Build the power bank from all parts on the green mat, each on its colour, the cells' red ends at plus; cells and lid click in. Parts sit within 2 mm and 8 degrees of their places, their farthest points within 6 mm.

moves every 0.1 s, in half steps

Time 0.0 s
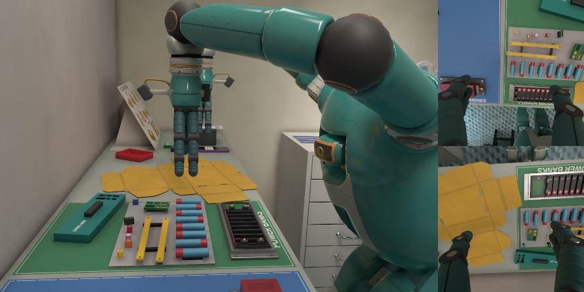C512 R484541513500600499510499400126t500425646i512574647m488574647e520470578 L480541425500600500490500600126t500575645i512426647m488426647e536496375

hold
B500499500
B500495500
B500490500
B500485500
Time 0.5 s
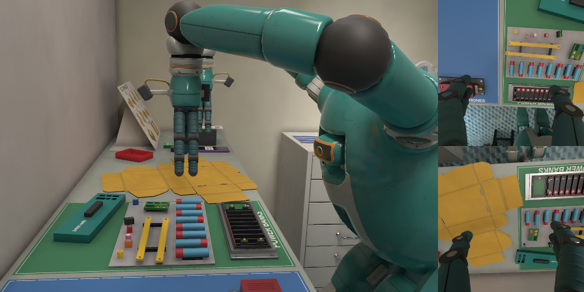C512 R484541515500600499510499400126t500425646i512574647m488574647e519470580 L480542426500600500490500600126t500575645i512426647m488426647e536496378

B499480500
B499476500
B499472500
B500470500
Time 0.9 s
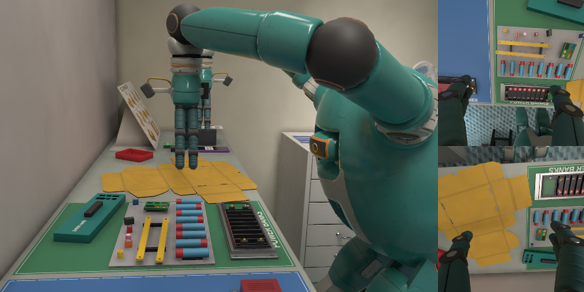C512 R483541525500600499510499400126t500425646i512574647m488574647e519470590 L480541437500600500490500600126t500575645i512426647m488426647e535496388

B500468500
B499465500
B499464500
B499464500
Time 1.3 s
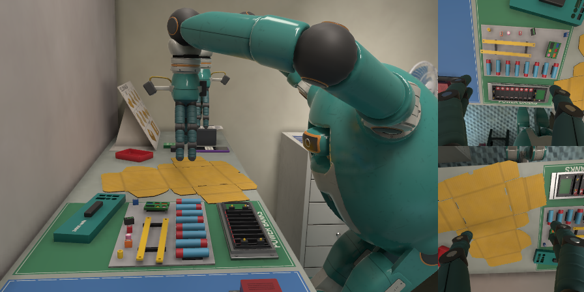C512 R482541541500600499510499400126t500425646i512574647m488574647e517470605 L478541452500600500490500600126t500575645i512426647m488426647e534496403

B499464500
B499465500
B499467500
B499469500
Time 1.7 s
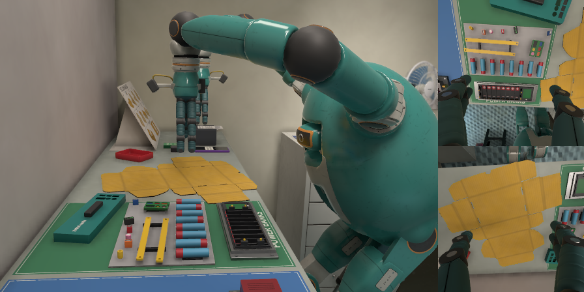C512 R481541556500600499510499400126t500425646i512574647m488574647e516470621 L477541468500600500490500600126t500575645i512426647m488426647e533496418

B500472500
B500476500
B500480500
B499484500
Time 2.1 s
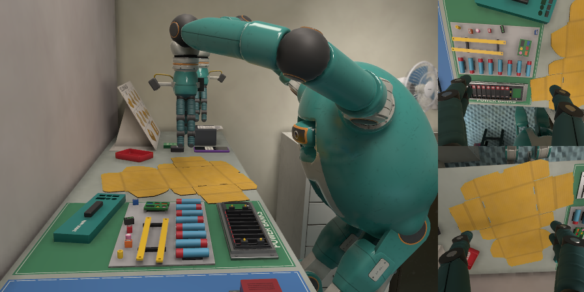C512 R480541567500600499510499400126t500425646i512574647m488574647e515470632 L476541479500600500490500600126t500575645i512426647m488426647e532496429

B499489500
B500494500
hold
hold
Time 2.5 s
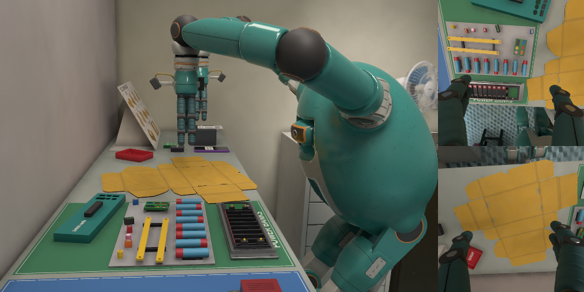C512 R480541571500600499510499400126t500425646i512574647m488574647e515470635 L476541482500600500490500600126t500575645i512426647m488426647e532496433

hold
hold
hold
hold
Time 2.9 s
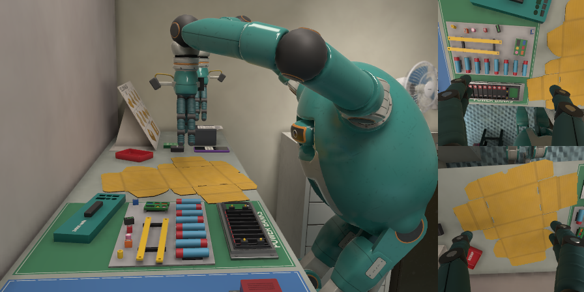C512 R480541570500600499510499400126t500425646i512574647m488574647e515470635 L476541482500600500490500600126t500575645i512426647m488426647e532496433

hold
E506502
E526511
E556523
E583534
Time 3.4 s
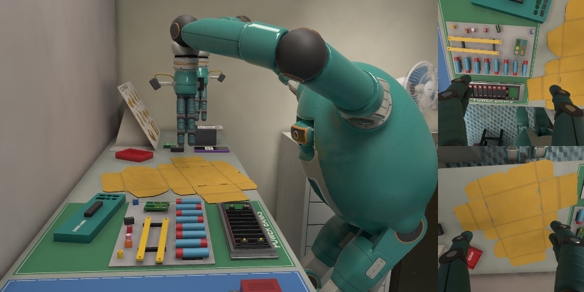C512 R480541570500600499510499400126t500425646i512574647m488574647e515470635 L476541482500600500490500600126t500575645i512426647m488426647e532496433

E592537
E580532
E550520
hold
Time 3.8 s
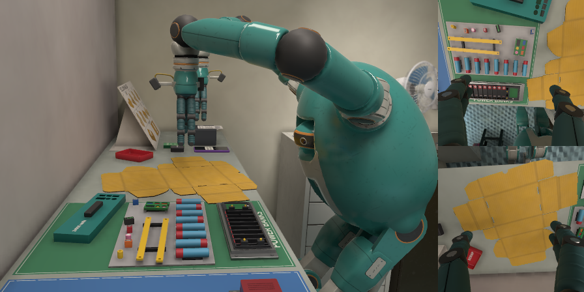C512 R480541570500600499510499400126t500425646i512574647m488574647e515470635 L476541482500600500490500600126t500575645i512426647m488426647e532496433

hold
hold
hold
hold
hold
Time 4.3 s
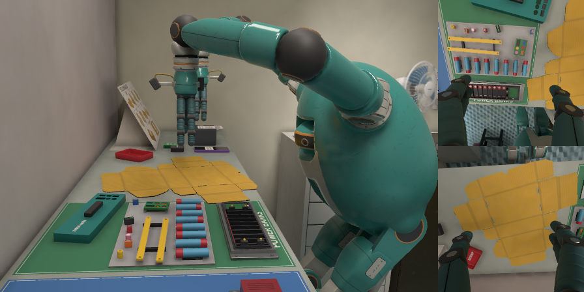C512 R480541570500600499510499400126t500425646i512574647m488574647e515470635 L476541482500600500490500600126t500575645i512426647m488426647e532496433

L502508487500480500500t500495500i500505500m500505500
L503518475500458500500t500488500i500512500m500512500
L506528460499436499500t500488500i500512500m500512500
L509536449499418499500t500490500i500511500m500511500
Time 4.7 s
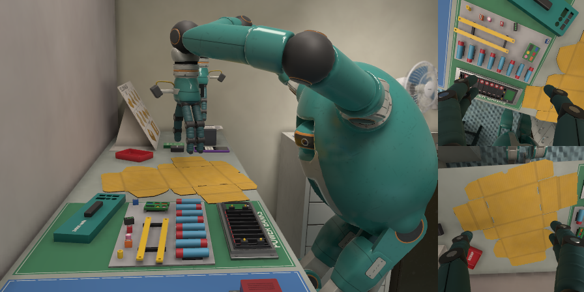C512 R480541570500600499510499400126t500425646i512574647m488574647e515470635 L477546475501600500454500589109t500564646i512438647m488438647e534497430

L509538446499410499500t500493500i500511500m500511500
L509538444499408499500t500494500i500511500m500511500e531506475
L508538445499410499500t500495500i500511500m500511500e531502478
L508536445499410499500t500494500i500511500m500511500
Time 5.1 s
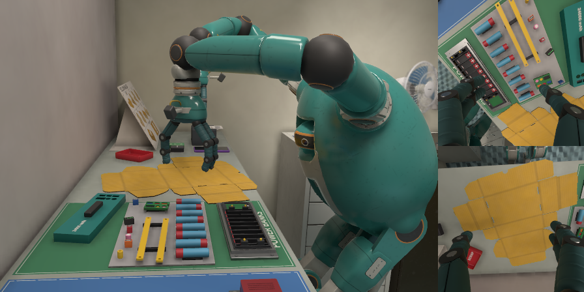C512 R480541570500600499510499400126t500425646i512574647m488574647e515470635 L479555463502600500408502539089t500556646i512450647m488450647e541499424

L509538444499408499500t500493500i500511500m500511500
L509538444500408500500t500492500i500511500m500511500
L509538446500410500500t500491500i500512500m500512500
L509538446499410499500t500491500i500512500m500512500
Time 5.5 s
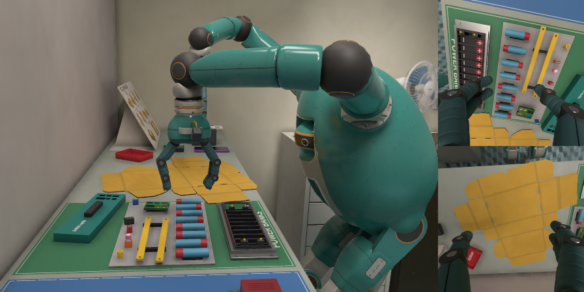C512 R480541570500600499510499400126t500425646i512574647m488574647e515470635 L481563451502600502405503470067t500547646i512463647m488463647e547501420

L508538445500408497500t500491500i500512500m500512500
L509538444501408499500t500492500i500512500m500512500e523500489
L509538444500410500500t500489500i500512500m500512500e523502489
L509538446500410500500t500488500i500506500m500506500e524508488
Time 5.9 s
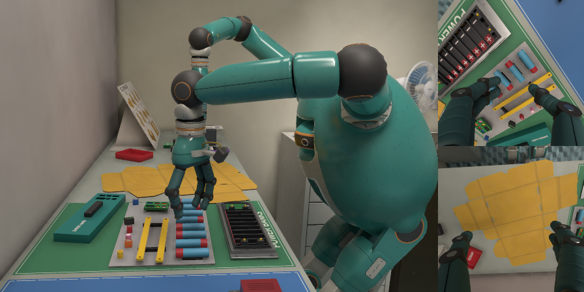C512 R480541570500600499510499400126t500425646i512574647m488574647e515470635 L482572439502600504446504416042t500536646i512477647m488477647e552502417

L509542446501410499500t500488500i500505500m500505500e523508489
L509542446503412500500t500487500
L508538456500430500500t500495499i500506499m500506499
L505530470500452500500t500486495i500513496m500513496
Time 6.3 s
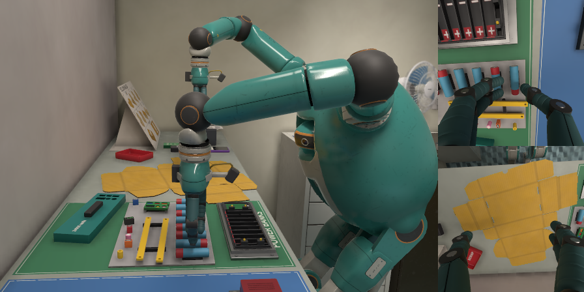C512 R480541570500600499510499400126t500425646i512574647m488574647e515470635 L484580428500600505502505400025t500524646i512482647m488482647e556505415

L502518487500474500500t500495499i500503499m500503499
Lt500498501i500497501m500497501
L500500500i500493502m500493502
Lt500502501
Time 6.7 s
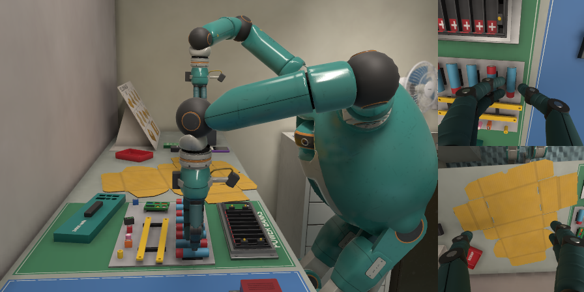C512 R480541570500600499510499400126t500425646i512574647m488574647e515470635 L484582427499600506510506401021t500520646i512482647m488482647e557505414

L500502500
L499516501
L496530501
L496528501
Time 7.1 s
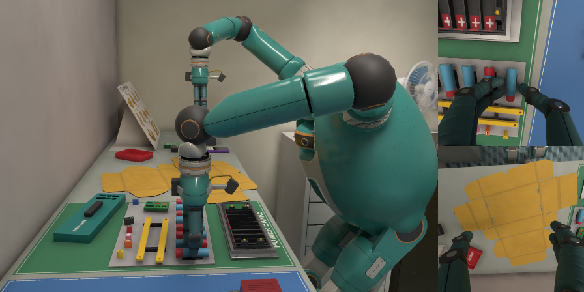C512 R480541570500600499510499400126t500425646i512574647m488574647e515470635 L484586427499600506510506401023t500521645i512481647m488481647e556506415

L497518500
L499508499
L500504500
hold
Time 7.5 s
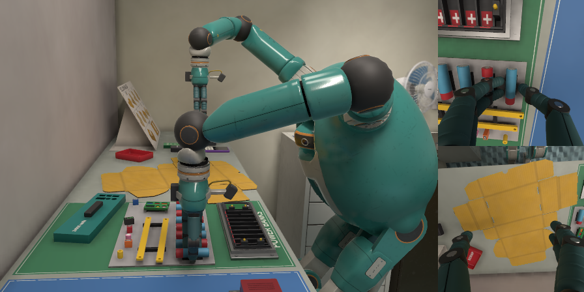C512 R480541570500600499510499400126t500425646i512574647m488574647e515470635 L483588427499600506509506401023t500521645i512481647m488481647e555507415

hold
Lt500496500i500504500m500504500
Lt500495500i500505500m500505500
Lt500495500i500505500m500505500
Lt500495500i500505500m500505500
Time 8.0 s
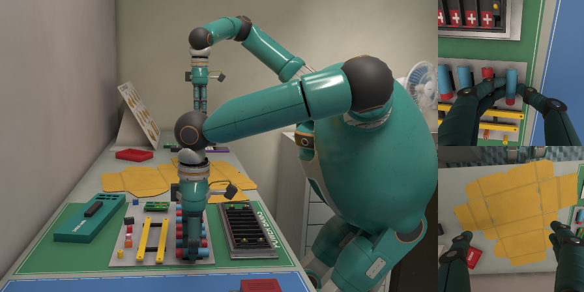C512 R480541570500600499510499400126t500425646i512574647m488574647e515470635 L483588427499600506509506401015t500517646i512484647m488484647e555507415

Lt500499500i500501500m500501500
Lt500496498i500503498m500503498
Lt500493497i500506498m500506498
Lt500491496i500507497m500507497
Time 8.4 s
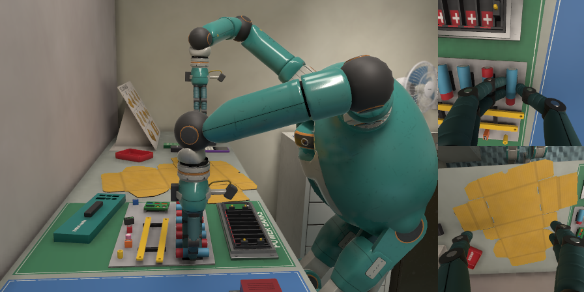C512 R480541570500600499510499400126t500425646i512574647m488574647e515470635 L483588427499600506509506401013t500516645i512485647m488485647e555507415

L500498500
L500490500i500507498
L500480500
L506470503
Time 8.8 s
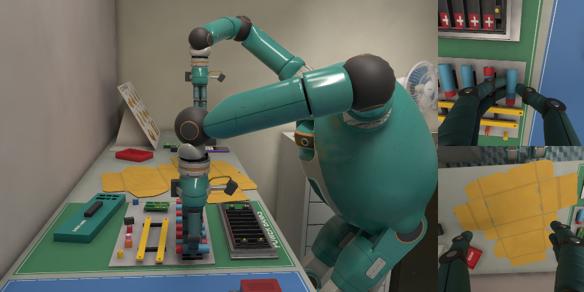C512 R480541570500600499510499400126t500425646i512574647m488574647e515470635 L484585427499600505509506401013t500515645i512485647m488486646e555507415

L518462510
L553468523497500500500
L587480538494500500500
L606490545
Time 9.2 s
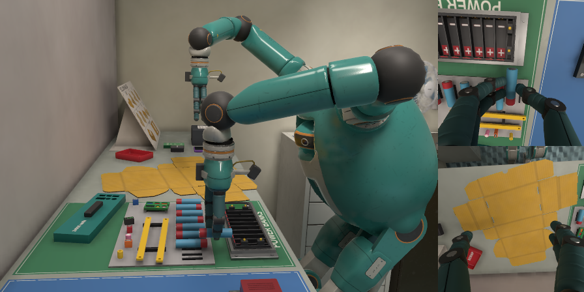C512 R480541570500600499510499400126t500425646i512574647m488574647e515470635 L498579433499600503509503400013t500515645i512486647m488486646e566503412

L606498545496500499500
L580512536
L549520522499500499500
L523516509
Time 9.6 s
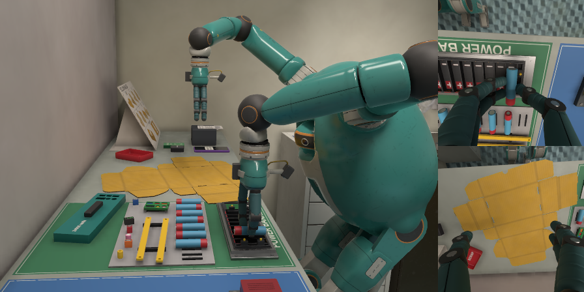C512 R480541570500600499510499400126t500425646i512574647m488574647e515470635 L513582440499600500509500400013t500515645i512486647m488486646e579501411

L507506504
hold
hold
hold
L499510499500500497500
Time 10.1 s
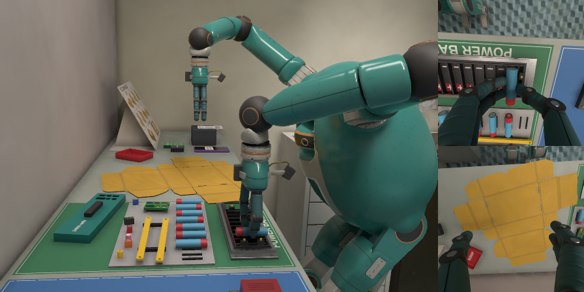C512 R480541570500600499510499400126t500425646i512574647m488574647e515470635 L513582440500600500510500400013t500515645i512486647m488486646e579501411

L497520497501500496500
L499514499500500497500
L500504500
hold
hold
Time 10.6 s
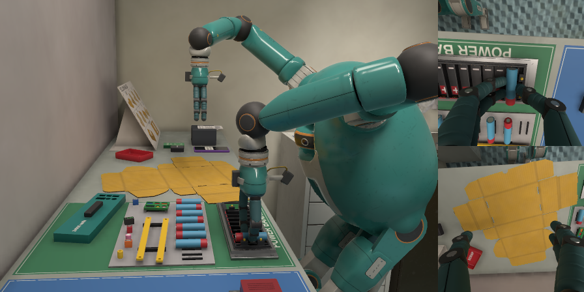C512 R480541570500600499510499400126t500425646i512574647m488574647e515470635 L513585440502600500510500400013t500515645i512486647m488486646e577502411

L500502500t500496499i500504499m500503499
Lt500501500i500501500m500501500
L500502500t500502500i500498500m500498500
L500500500t500503500i500497500m500497500
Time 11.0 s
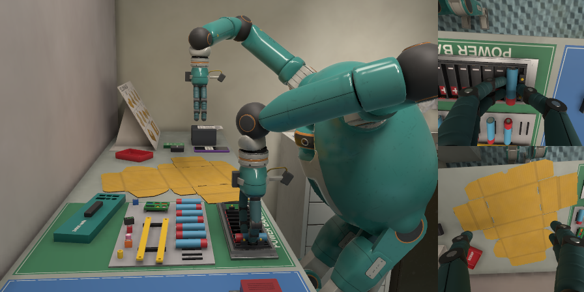C512 R480541570500600499510499400126t500425646i512574647m488574647e515470635 L513585440502600500510500400016t500517645i512484647m488484647e577502411

L500484497497500500500i500497500m500497500
L500470494493500501500
L502474487489500500500t500501500i500498500m500498500
L502486479486500500500
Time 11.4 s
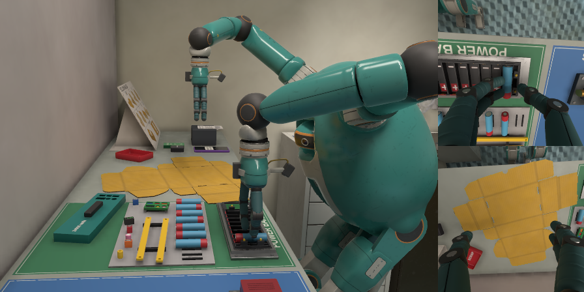C512 R480541570500600499510499400126t500425646i512574647m488574647e515470635 L513580437501600494509494401020t500519646i512482647m488482647e578501411

L502498484490500501500t500501500
L502506493494500500500
L501514499
L500520500
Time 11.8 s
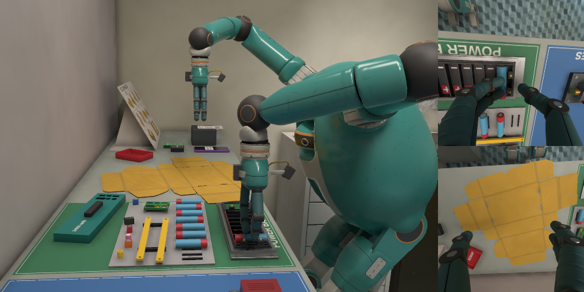C512 R480541570500600499510499400126t500425646i512574647m488574647e515470635 L513582436501600490509490401020t500520646i512483646m488482646e578501411

L500520500i500499500
L500522500
Li500495502m500495502
L500510500i500494502m500494502
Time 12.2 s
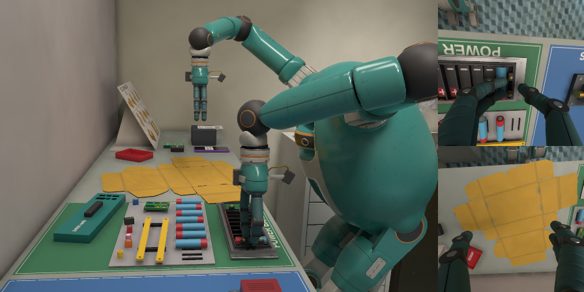C512 R480541570500600499510499400126t500425646i512574647m488574647e515470635 L513584436501600490510490401017t500520646i512485645m488485645e577501411

Li500493503m500493503
Li500492503m500492503
L500506500i500490503m500491503
L501494501i500490503m500490503
L497482503i500489503m500489503
L482480504503500500500
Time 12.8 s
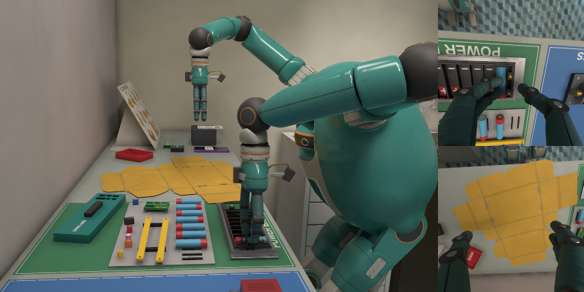C512 R480541570500600499510499400126t500425646i512574647m488574647e515470635 L513582436501600490509490401025t500520646i512477648m488477648e578501411

L460484502506500500500i500501500m500501500
L431492501510500502500t500501500i500505499m500505499
L408498500513500502500e428506512
L401500502513500502500
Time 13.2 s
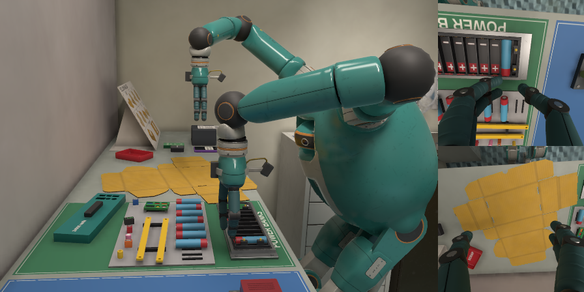C512 R480541570500600499510499400126t500425646i512574647m488574647e515470635 L499580436501600498510498400025t500521646i512479647m488479647e567503412

L404500502513500502500i500502499
L428510503510500502500
L455514502506500503500
L477510500503500503500
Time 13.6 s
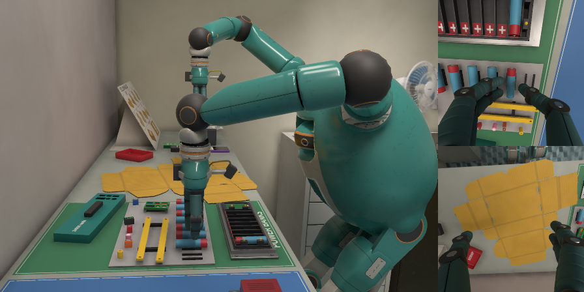C512 R480541570500600499510499400126t500425646i512574647m488574647e515470635 L483581437500600505509505401023t500521646i512481646m488480647e554505416

hold
hold
hold
L503516500
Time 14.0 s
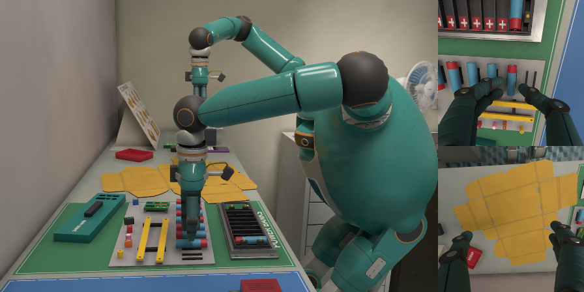C512 R480541570500600499510499400126t500425646i512574647m488574647e515470635 L482582437499600506509506401023t500521646i512481646m488480647e553506416

L503532500
L503530500
L503520500
hold
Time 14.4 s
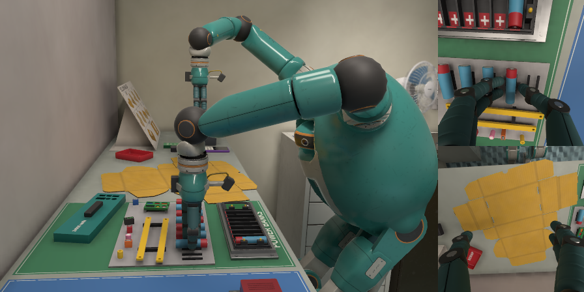C512 R480541570500600499510499400126t500425646i512574647m488574647e515470635 L483588437499600506510506401023t500521646i512481646m488480647e553507416

L500504500
hold
L500500500
Lt500496500i500504500m500505500
Lt500495500i500505500m500506500
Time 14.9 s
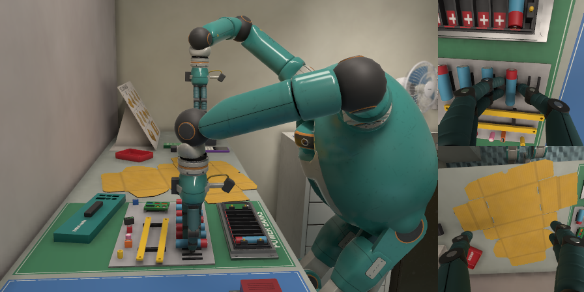C512 R480541570500600499510499400126t500425646i512574647m488574647e515470635 L483588437499600506510506401020t500519646i512482646m488482647e552507416

Lt500495500m500506500
Lt500495500i500505500m500506499
Lt500499500i500501500m500502499
Lt500496498i500502499m500504498
